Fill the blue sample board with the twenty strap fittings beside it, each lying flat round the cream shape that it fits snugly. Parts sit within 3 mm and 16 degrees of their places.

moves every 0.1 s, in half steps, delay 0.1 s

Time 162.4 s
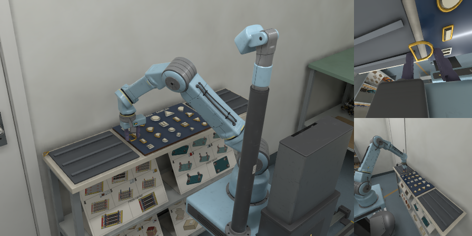C530 R455738611501600496582501557040e506641569

R535498542502462501500e522490533
R536498545502462501500e520490535
R537500546502462501500
R537500546502462501500
R536500545503462500500
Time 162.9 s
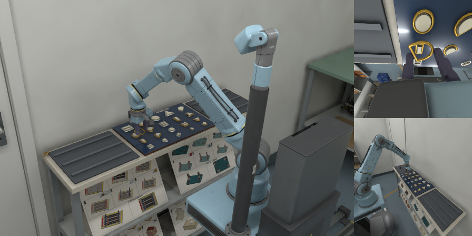C530 R465738623501600498556501583040e512639579

R536500545503462500500
R537500546502462501500
R539500547500462500500
R537500549501462498500
R536500548503462500500
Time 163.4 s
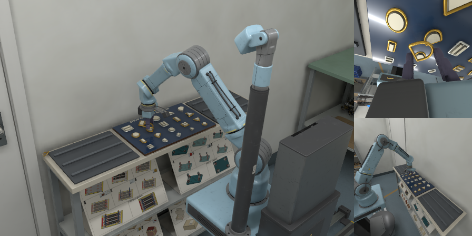C530 R475738636501600500523500597040e518637589

R536500548502462501500
R537500549502462501500
R539500550501462498500
R539500550501462498500
R538500552502462501500
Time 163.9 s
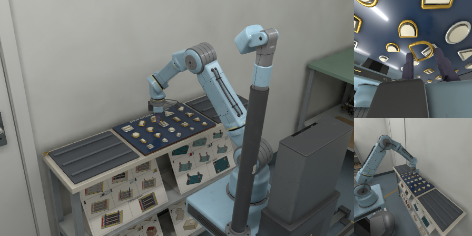C530 R485738649501600502487498599040e525638598

R536500550502462501500
R536500550501462498500e521508531
R538502552501462498500e520510529
R536500553501462498500
R536500553501462498500
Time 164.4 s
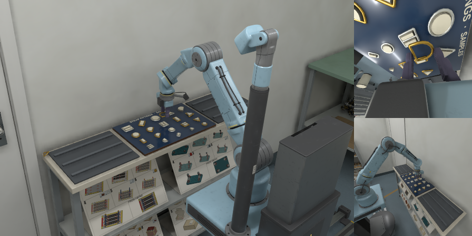C530 R495738663501600503452498588039e532639607

R536500553501462498500
R535500552501462498500
R535500555501462498500
R535500555503462500500
R534500554501462498500
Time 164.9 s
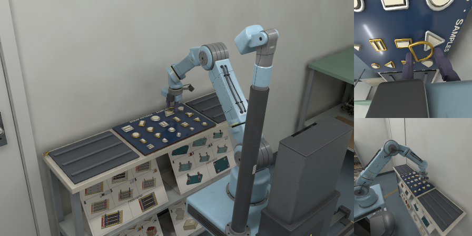C530 R505738678502600505424498565039e539643617

R535500555501462498500
R534508554501462498500
R531514551501464498500
R524520543501472498500
R519522531501478498500
